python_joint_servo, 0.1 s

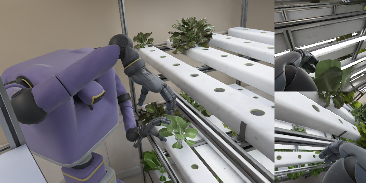R joints 105 27 -76 87 -112 94 -123, 568 -135 1251, -5 -4 -100, 100 -3 -5, 83, tips 17 -11 104, 26 92 107, 7 92 107. L joints 11 22 -55 91 -104 -72 115, 468 157 950, 97 17 -19, -18 -5 -98, 83, tips 18 17 101, 26 -91 107, 7 -91 107. Torso joints 417. Camera 836 -659 1565, -48 78 -41, 87 48 -11
right.servo_j([1.830, 0.468, -1.333, 1.519, -1.955, 1.643, -2.141])
right.gripper.move(0.083)
right.move_thumb(0.017, -0.011, 0.104)
right.move_index(0.026, 0.092, 0.107)
right.move_middle(0.007, 0.092, 0.107)
left.servo_j([0.186, 0.385, -0.962, 1.593, -1.817, -1.254, 2.014])
left.gripper.move(0.083)
left.move_thumb(0.018, 0.017, 0.101)
left.move_index(0.026, -0.091, 0.107)
left.move_middle(0.007, -0.091, 0.107)
torso.move(0.417)

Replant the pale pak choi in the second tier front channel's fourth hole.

left.servo_j([0.188, 0.382, -0.966, 1.570, -1.825, -1.262, 2.033])
left.gripper.move(0.077)
left.move_thumb(0.017, 0.012, 0.102)
left.move_index(0.026, -0.084, 0.108)
left.move_middle(0.007, -0.088, 0.107)
